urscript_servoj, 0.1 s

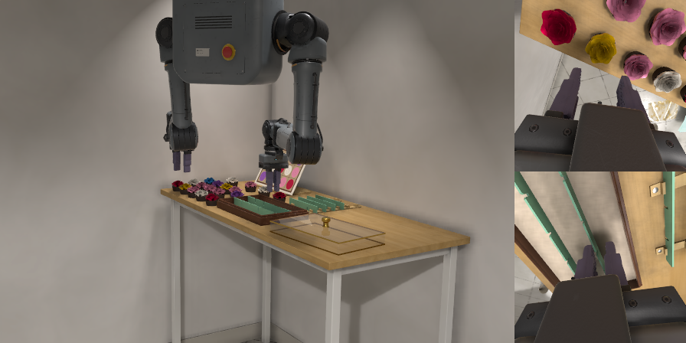R joints -11 7 -41 110 -14 -98 2, 259 -14 868, 0 0 -100, 80 -59 0, 16. L joints -3 -8 42 109 -20 -102 -34, 322 444 887, 0 0 -100, -20 -98 0, 50. Torso joints 553. Base. Camera -1684 -1129 1299, 84 51 -16, 52 -85 1
servoj([-0.1839, 0.1167, -0.7137, 1.9207, -0.2480, -1.7105, 0.0315]) # right
rq_move(212) # right
servoj([-0.0522, -0.1396, 0.7389, 1.8946, -0.3566, -1.7759, -0.5975]) # left
rq_move(118) # left
set_torso([0.553])
set_base([0.000, 0.000, 0.0000])

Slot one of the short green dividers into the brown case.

servoj([-0.1869, 0.0888, -0.5987, 1.8915, -0.2807, -1.6927, -0.0963]) # right
rq_move(174) # right
set_base([0.000, 0.000, -0.0002])
